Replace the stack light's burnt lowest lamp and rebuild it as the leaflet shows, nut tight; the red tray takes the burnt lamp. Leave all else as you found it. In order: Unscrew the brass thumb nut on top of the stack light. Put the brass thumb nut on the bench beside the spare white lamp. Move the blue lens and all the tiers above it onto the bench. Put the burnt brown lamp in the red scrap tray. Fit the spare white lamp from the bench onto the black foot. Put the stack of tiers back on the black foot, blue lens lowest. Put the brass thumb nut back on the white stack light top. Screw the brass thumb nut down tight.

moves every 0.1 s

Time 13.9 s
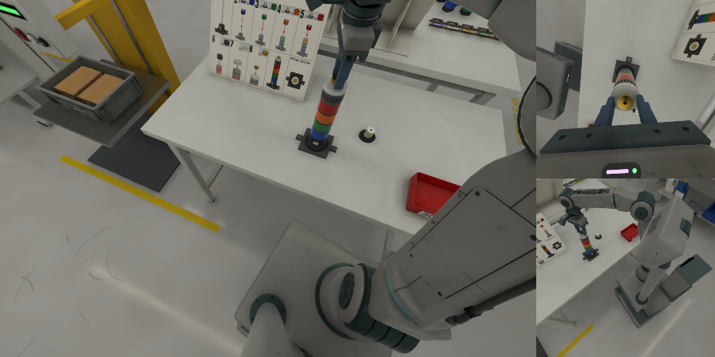C564 R542585354500600500507500600038e558520267 E533563

R500500500500557500500
R500500500500557500500
R500499500500558500500
R500500500499558500500
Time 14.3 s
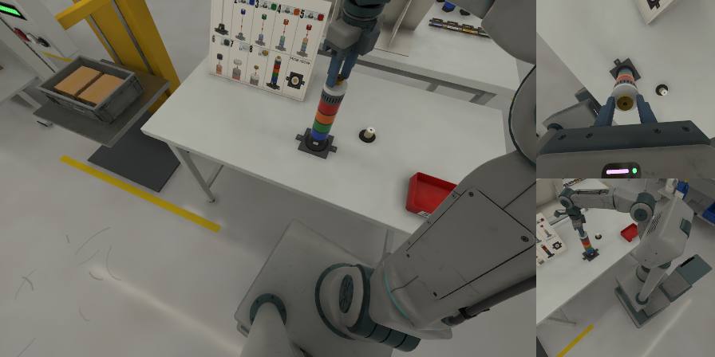C564 R542585354500600500584499554038e556520267 E533563

R500500499499558501500
R500500500500558501500
R500500500500557500500
R500500500499557500500
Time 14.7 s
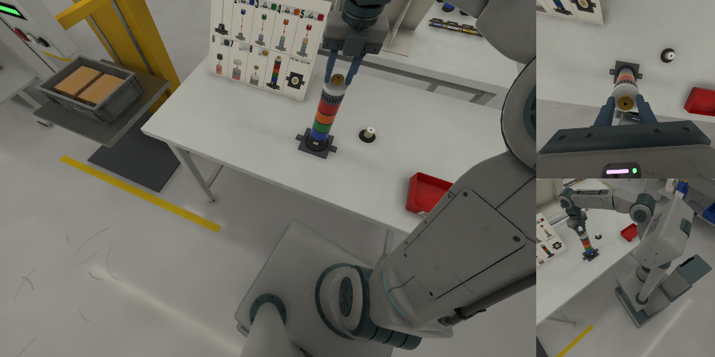C564 R542585354500600500599500484038e555520267 E533563

R500500500499558500500
R500499500500558500500
R500499500500558500500
R500500499500557500500
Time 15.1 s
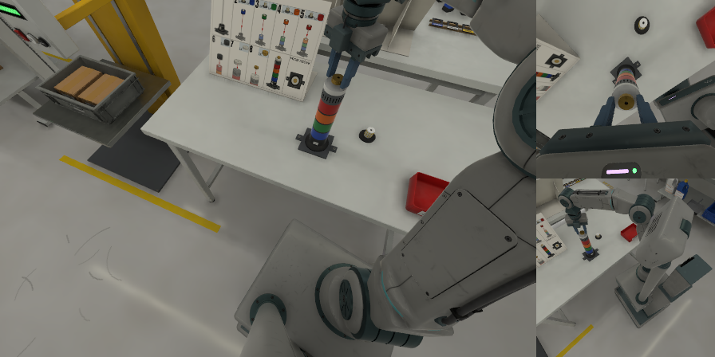C564 R541585354500600500546500411038e553520267 E533563

R500500500500557500500
R500500500500558500500
R500500500500558500500
R500500500500558500500
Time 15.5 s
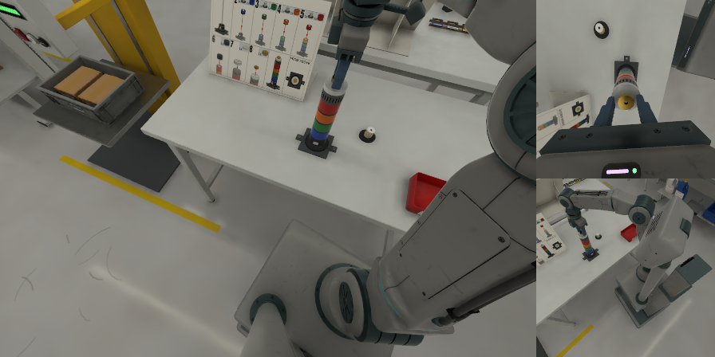C564 R541585354500600500465500406038e552520266 E533563

R500500500500558501500
R500500500500554501500
R501500499499534500500
R500500499500509500480
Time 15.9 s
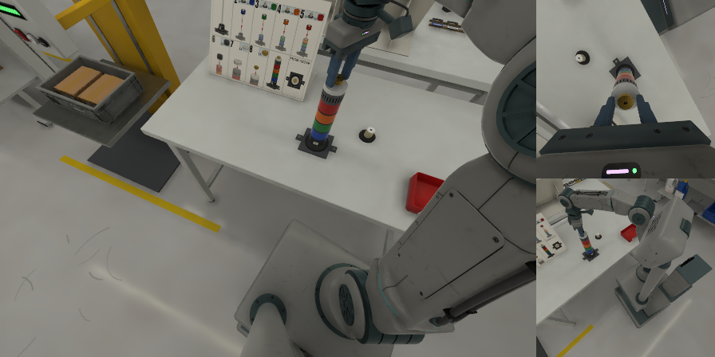C564 R541585354500600500418500442038e551520266 E533563

R501500500500479500500
R501500500500456500500
R501500500500445499500
R501500500501442500500
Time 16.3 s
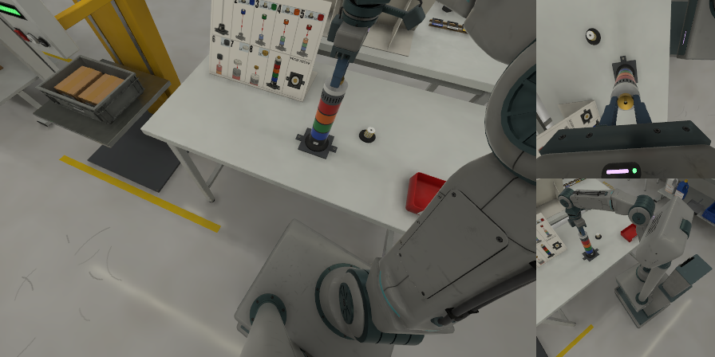C564 R541585353500600500465500406027e551520266 E533563

R501500500501442500500
R501500501501442500500
R501500501501442500500
R501500501501442500500
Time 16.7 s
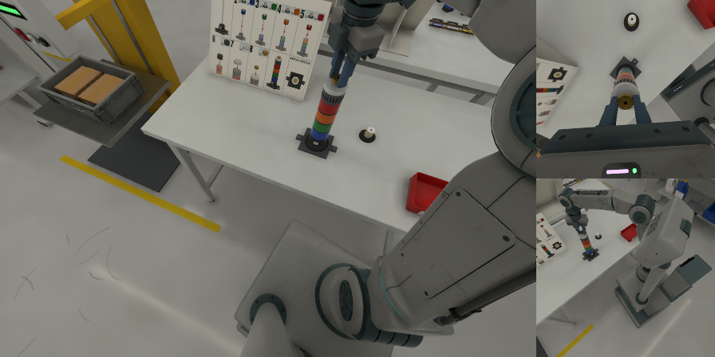C564 R541585353500600500537500407027e553520267 E533563

R501500501501442500500
R501500501501443500500
R500500501501443500500
R500500501501442500500
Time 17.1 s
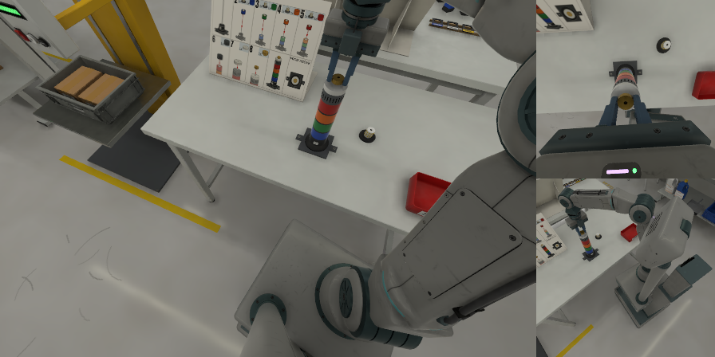C564 R542585353500600499593499464027e554520267 E533563

R500500501501442501500
R500500501501442501500
R500500501501442501500
R500500501501442500500
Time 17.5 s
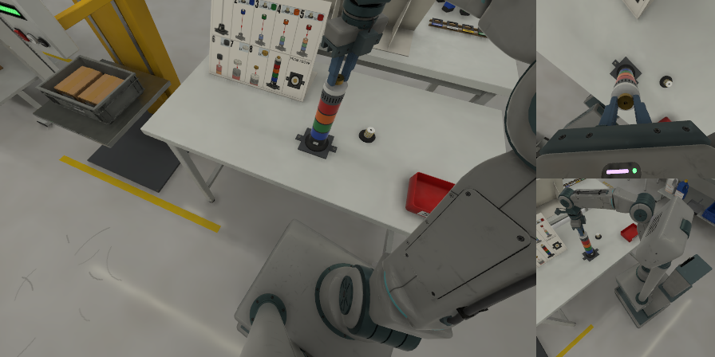C564 R542585353500600500584500554027e556520267 E533563

R500500501501442500500
R500500501501442501500
R500500501501442500500
R500500501501443500500
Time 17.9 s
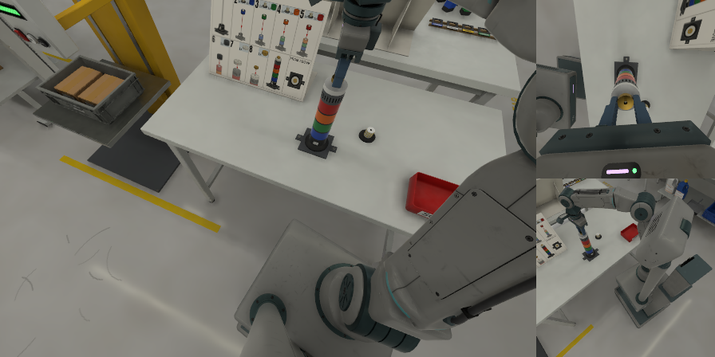C564 R542585353500600500517500599027e557520267 E533563

R500500501501443500500
R500500501501442500500
R500500501501442500500
R500500500501442500500
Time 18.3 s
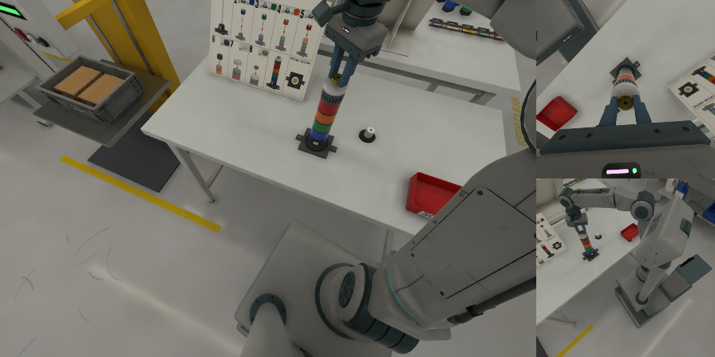C564 R542585354500600500439501579027e559521268 E533563

R500500500501442501500
R500500500501446501500e509502501
R500500500501465501500
hold
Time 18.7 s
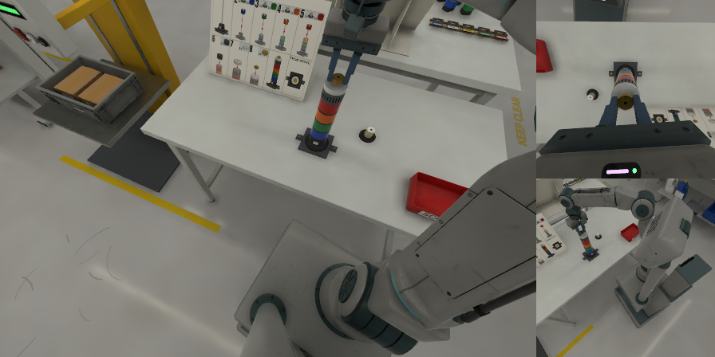C564 R542585354500600500404500528027e562521268 E533563

R500500500500498500500
hold
hold
R500500500500523500511
R500500500500546500500
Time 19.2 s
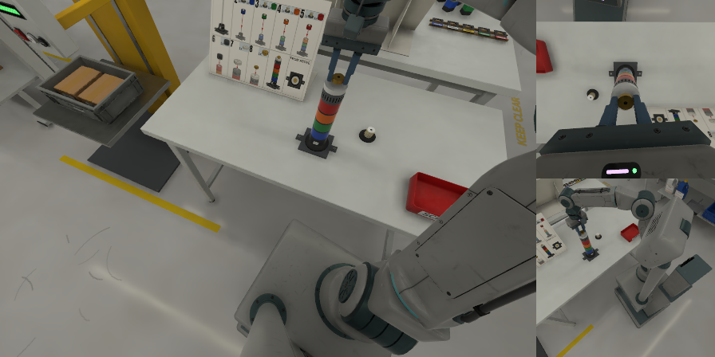C564 R541585354500600500408500539036e562521268 E533563

R500500500500557500500
R500500500500558500500
R500500500500558500500
R500500500500558500500
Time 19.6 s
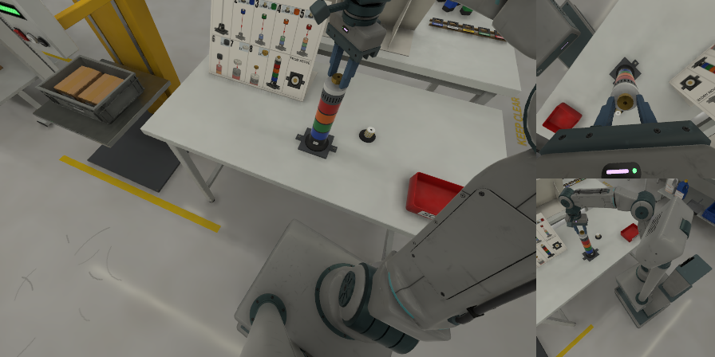C564 R541585354500600500466500594038e559520267 E533563

R500500500499558500500
R500500500499558501500
R500500500500557500500
R500499500500557500500
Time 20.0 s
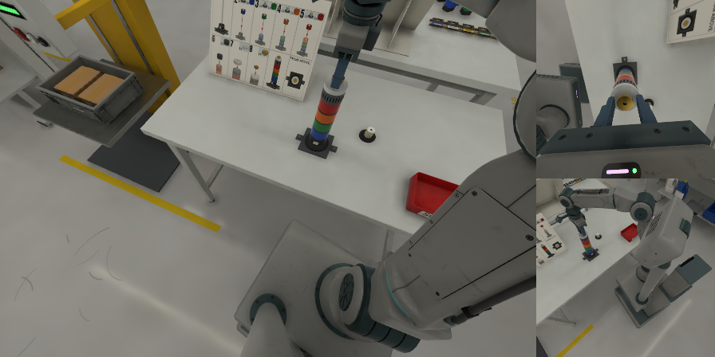C564 R541585354500600500547500588038e557520267 E533563

R500499500500558500500
R500500500500558500500
R500500499499557500500
R500500500499557500500
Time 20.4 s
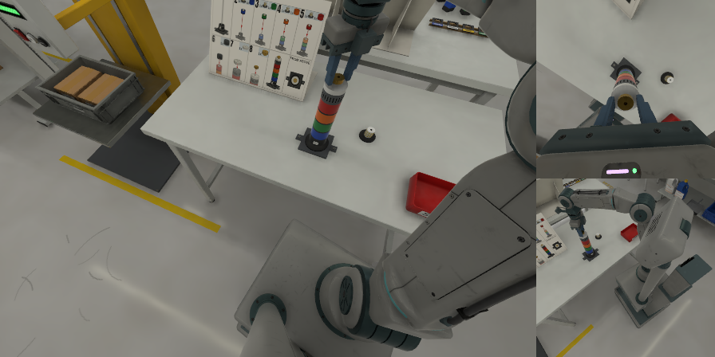C564 R541585354500600500597500526038e555520267 E533563

R501500500500558500500
R500500500500558500500
R500499499500558500500
R500500500500558501500
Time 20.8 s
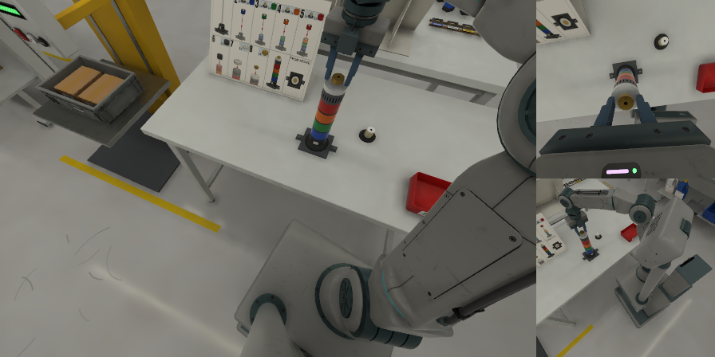C564 R542585354500600500584500446038e554520267 E533563

R500500500500558500500
R500500500500557500500
R500500500500557500500
R501500500500558500500
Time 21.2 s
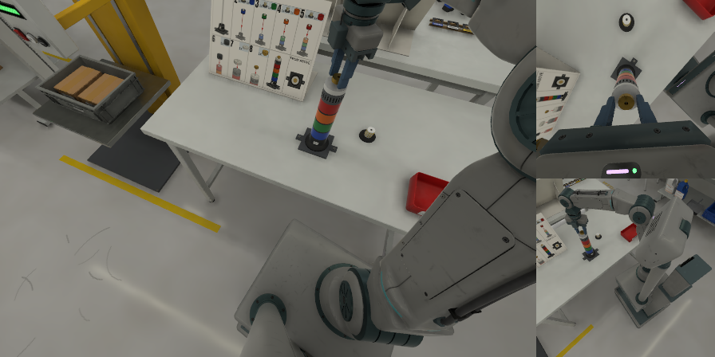C564 R542585354500600500517500401038e552520266 E533563

R500500500500558500500
R500500500500558501500
R500500500500557501500
R500500500500553500500
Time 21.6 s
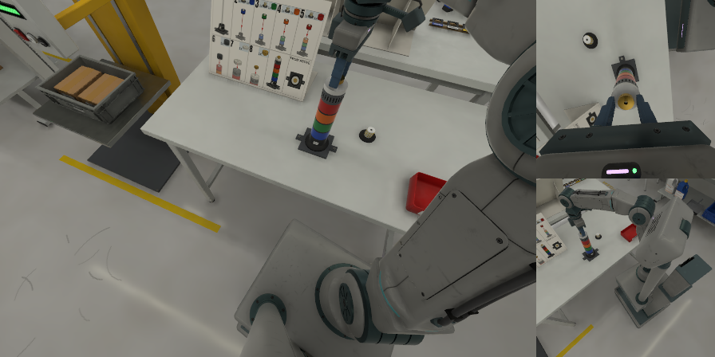C564 R542585354500600500438500421038e551520266 E533563

R500500500499535500500
R500500500500510500481
R501500500500479500500
R500500500500456500500
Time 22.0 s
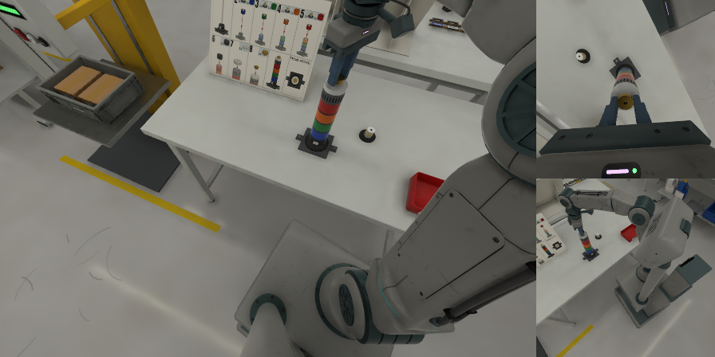C564 R541585354500600500420500440027e551520266 E533563

R501499500500445500500
R501500500501442500500
R501500500501442500500
R501500500501442500490
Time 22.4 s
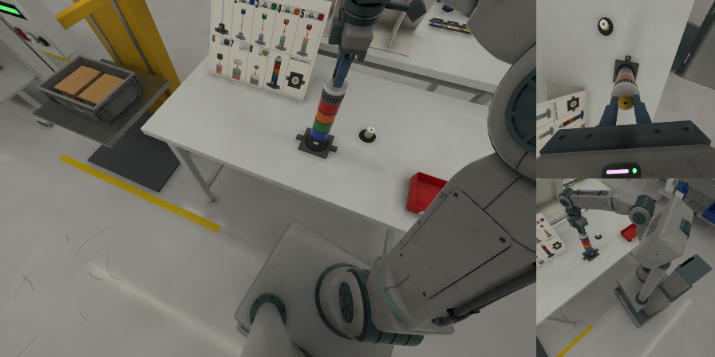C564 R541585353500600500496500400027e552520266 E533563

R501499500501442499500
R501499501501442500500
R501500501501442500500
R501500501501442500500
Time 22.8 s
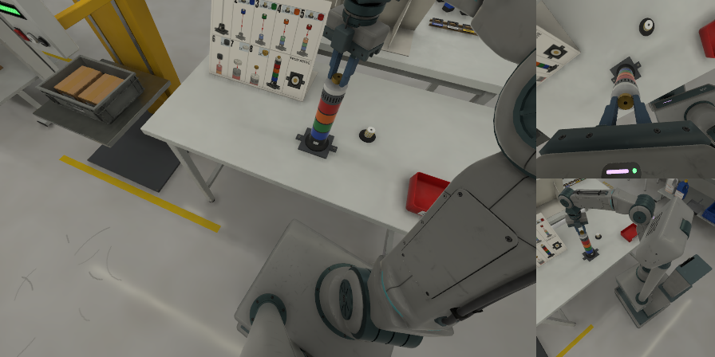C564 R541585353500600500564500423026e553520267 E533563

R501500501501442500500
R501500501501443500500
R501500501501443500500
R500500501501442500500
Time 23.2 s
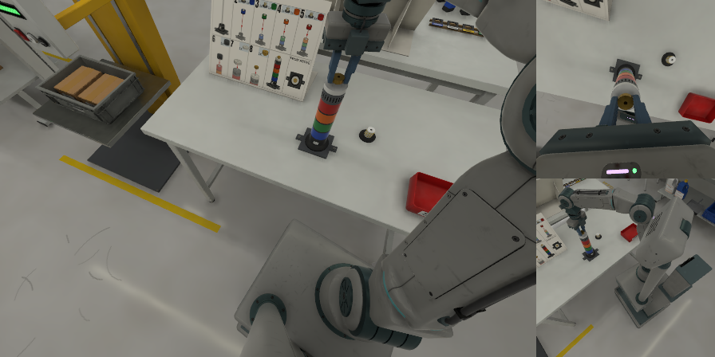C564 R542585353500600499600500494026e555520267 E533563

R500500501501442500500
R500500501501442500500
R500500501501442500500
R500500501501442500500
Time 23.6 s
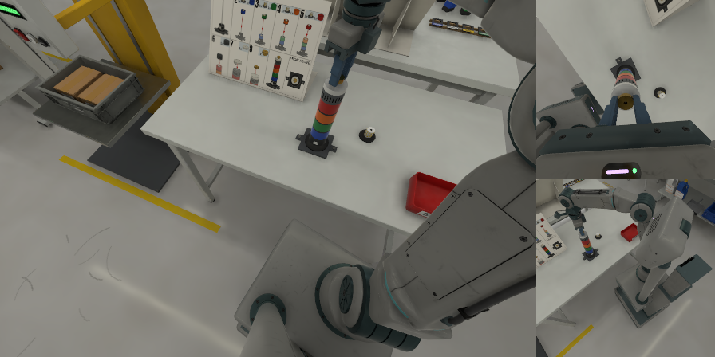C564 R542585353500600500563500577026e556520267 E533563

R500500501501442500500
R500500501500442500500
R500500501500442500500
R500500501501443500500
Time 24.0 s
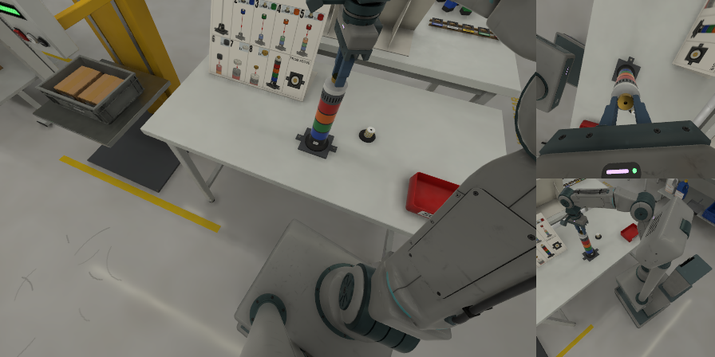C564 R542585354500600500485500599026e558520268 E533563

R500500500501443501500
R500500500501442500500
R500500500501442500500
R500500500501446500500e509501502
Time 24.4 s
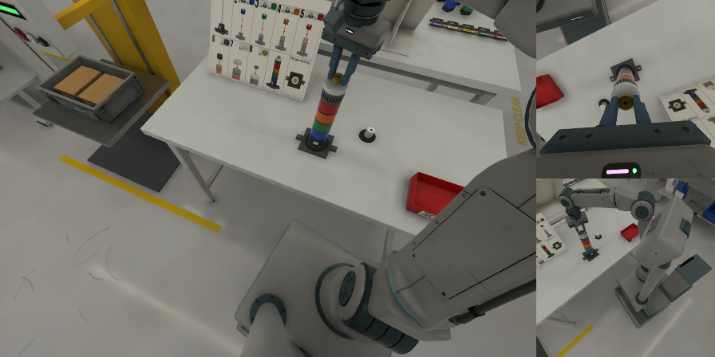C564 R542585354500600500424500564026e560521268 E533563

R500500500500465500500
hold
hold
R500500500500500501500
hold
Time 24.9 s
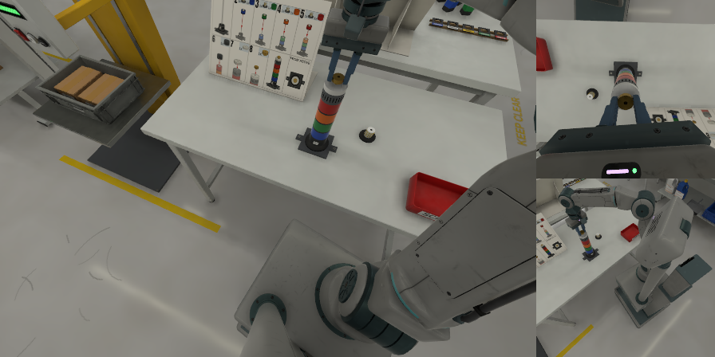C564 R542585354500600500404500528026e562521268 E533563

hold
R500500500500523500512
R500500500500546500500
R500500500500557500500
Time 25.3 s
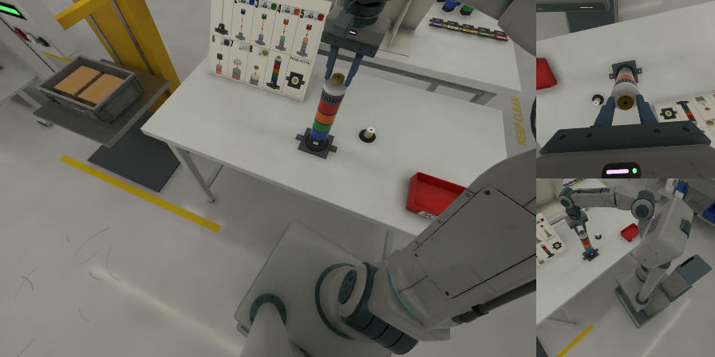C564 R541585354500600500418500557038e561521268 E533563

R500500500500558500500
R500499500500558500500
R500499500500558500500
R500500500500557500500
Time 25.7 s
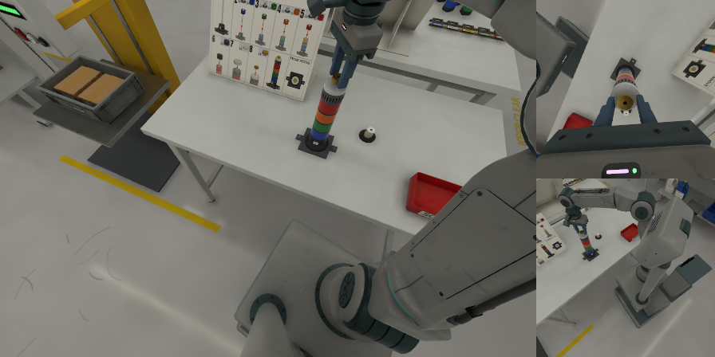C564 R542585354500600500486500599038e559520267 E533563

R500500500500557500500
R500500500499558500500
R500500500499558501500
R500500500500558500500
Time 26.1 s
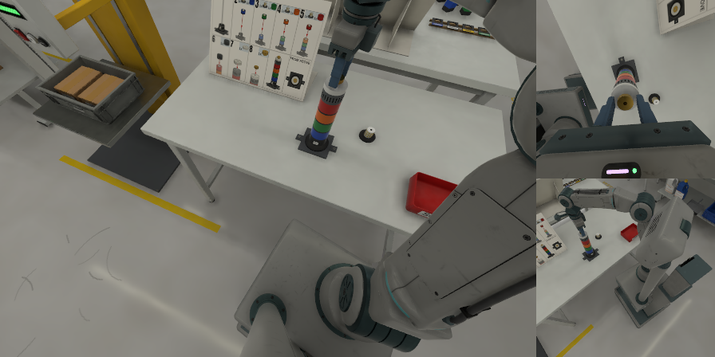C564 R542585354500600500564500577038e557520267 E533563

R500500499500557500500
R500500499500557500500
R501500500500558500500
R500499500500558500500
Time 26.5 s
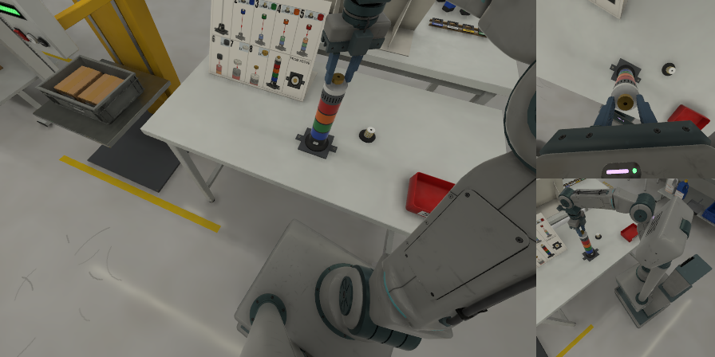C564 R542585354500600500600500505038e555520267 E533563

R500499500500558500500
R500500500499558501500
R500500500499557501500
R500500500500557500500
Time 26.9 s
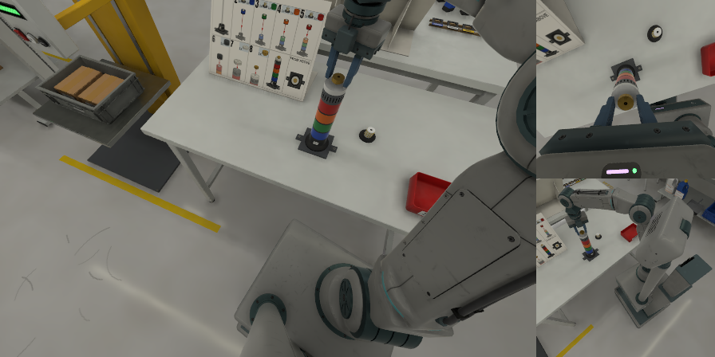C564 R541585354500600500571500430038e554520267 E533563

R500500500500558500500
R500500500500558500500
R501500500500558500500
R500500500500557500500
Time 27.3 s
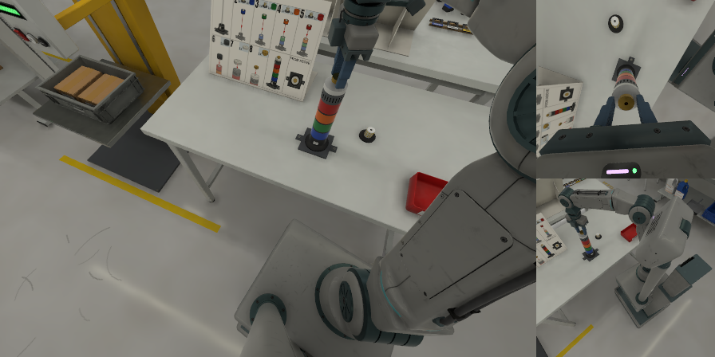C564 R542585354500600500496500400038e552520266 E533563

R500500500500557500500
R500500500500558500500
R500500500500554501500
R500499500500535501500
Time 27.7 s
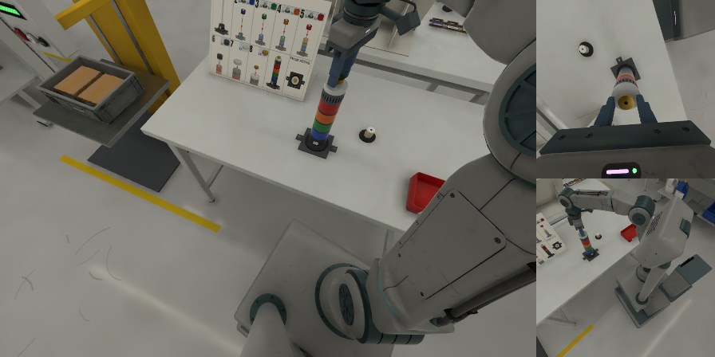C564 R542585354500600500425500434038e551520266 E533563

R500500500500510500480
R500500500500479500500
R501500500500456500500
R501500500500444499500
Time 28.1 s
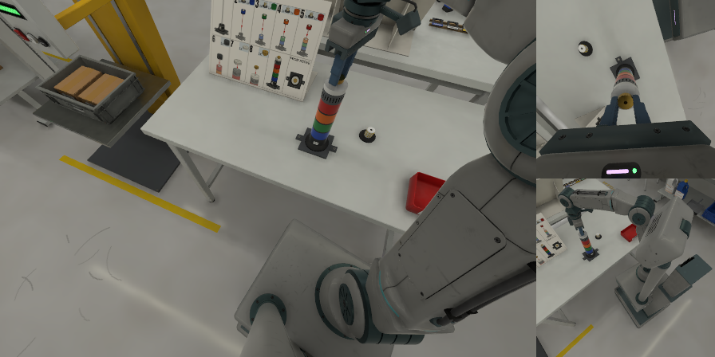C564 R541585354500600500438500421025e551520266 E533563

R501500500500442499500
R501500500500442500490
R501499500501442500500
R501499501501442500500
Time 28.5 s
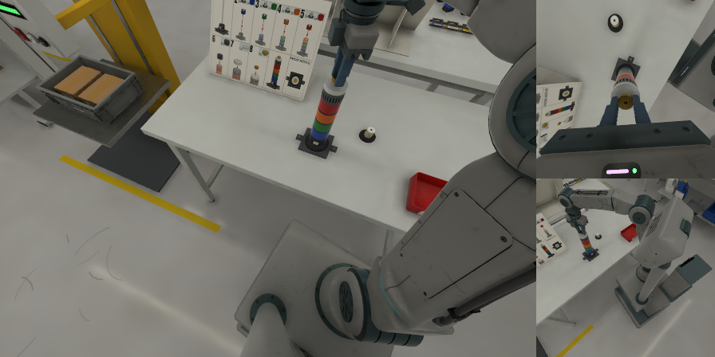C564 R541585353500600500507500400025e552520266 E533563

R501499501501442500500
R501499501501442500500
R501499501501443500500
R501499501501443500500
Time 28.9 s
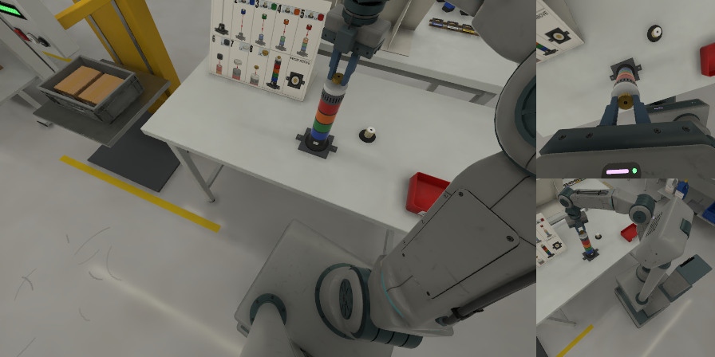C564 R541585353500600499584499446025e554520267 E533563

R501499501501442500500
R501499501501442501500
R500499502501442501500
R500498502501442501500
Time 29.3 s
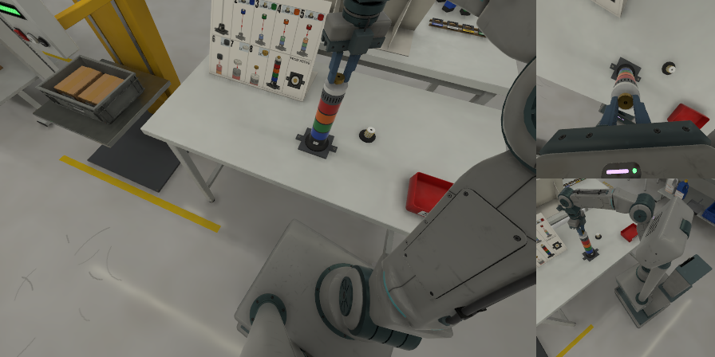C564 R542585353500600499597500526025e555520267 E533563

R500498501501442501500
R500498501501442501500
R500498501501442501500
R500498501501443501500
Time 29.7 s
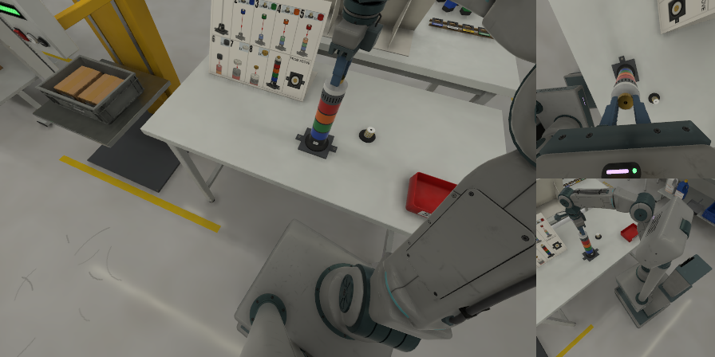C564 R542584353501600499546500589025e557520267 E533563

R500498501501443501500
R500498501501442501500
R500498501501442501500
R500499500500442500500
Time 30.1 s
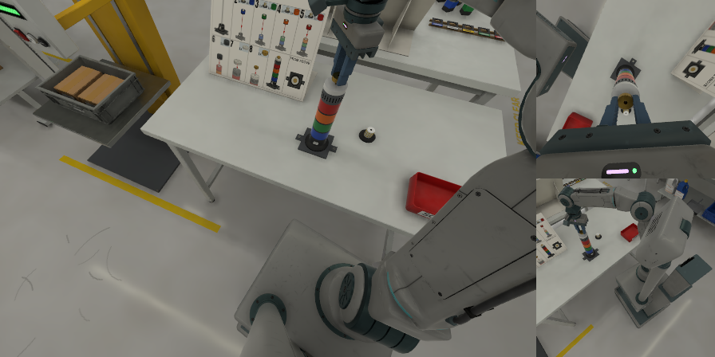C564 R542584354500600500466500594025e559520267 E533563

R500499500500442500500
R500499500501442500500
R500499500501446500500
R500500499500466500500
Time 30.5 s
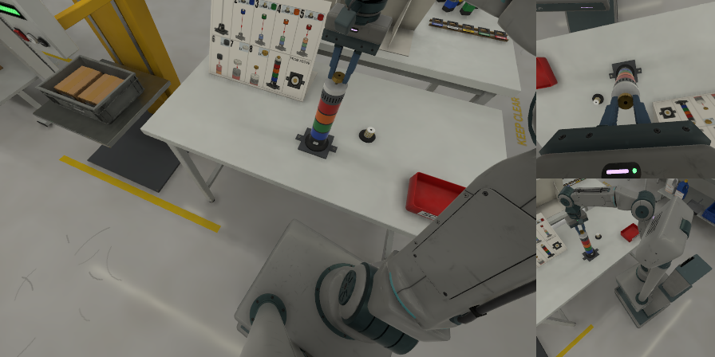C564 R542584354500600500408500539025e561521268 E533563

R500500500500487500500
hold
hold
R500492500500500500500
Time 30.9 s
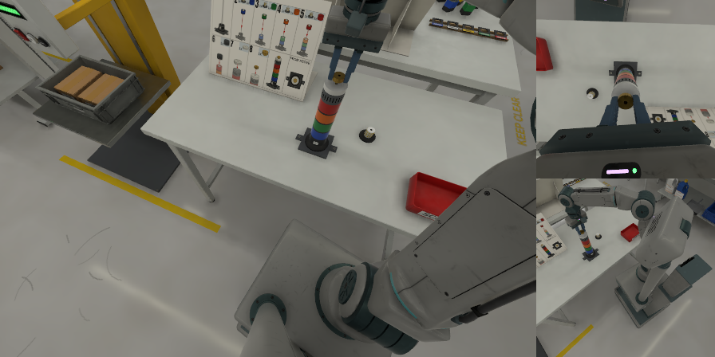C564 R542584354500600500404500528025e561521268 E533563

R500484499500501500500
R503479498500506500500
R509481497500515500500
R518489494500529500500
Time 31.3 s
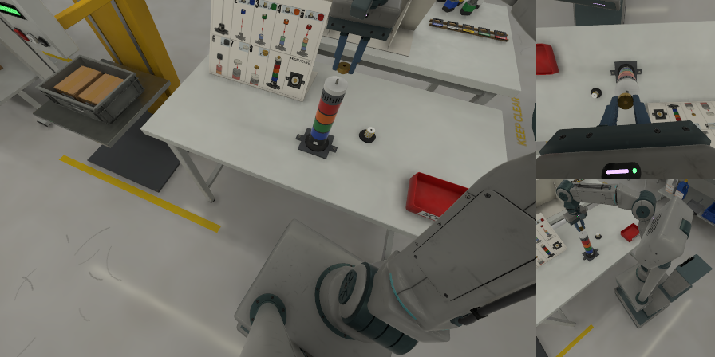C564 R543577353500600500406500534025e561520267 E533563

R526497492500543500500
R531501490499552500500
R533502490499556500500
R534503489499557500500
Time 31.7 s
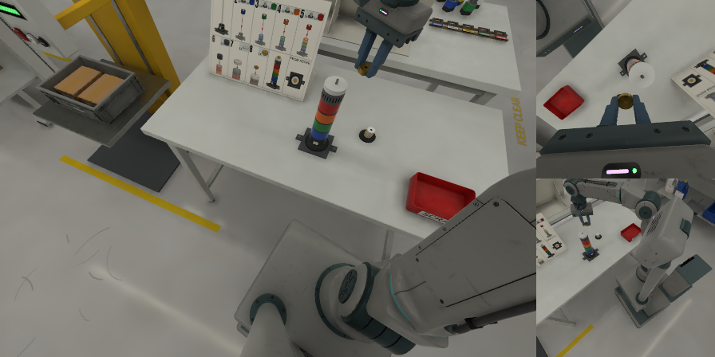C564 R555576350500600500453500588025e560519262 E533563

R534502489500557500500
R534503489500557500500
R532504490500558500500
R529508491499558500500
